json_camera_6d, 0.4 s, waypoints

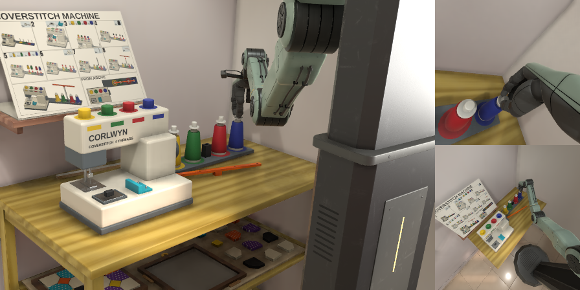R 77 -121 1851, -6 91 40, -8 -41 91, 7, tips 19 40 148, 30 67 150, 8 67 149, -13 51 68. Base. Camera 615, 6 -95 -31
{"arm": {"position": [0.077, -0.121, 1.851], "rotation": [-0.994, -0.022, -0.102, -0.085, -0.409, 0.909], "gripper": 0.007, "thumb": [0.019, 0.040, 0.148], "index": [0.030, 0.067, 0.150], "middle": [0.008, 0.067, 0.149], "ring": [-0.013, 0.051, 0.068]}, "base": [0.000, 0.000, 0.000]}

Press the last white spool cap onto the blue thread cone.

{"arm": {"position": [0.076, -0.126, 1.850], "rotation": [-0.994, -0.023, -0.103, -0.085, -0.409, 0.909], "gripper": 0.000, "thumb": [0.020, 0.044, 0.147], "index": [0.030, 0.065, 0.149], "middle": [0.007, 0.066, 0.149], "ring": [-0.013, 0.051, 0.068]}, "base": [0.000, 0.000, 0.000]}
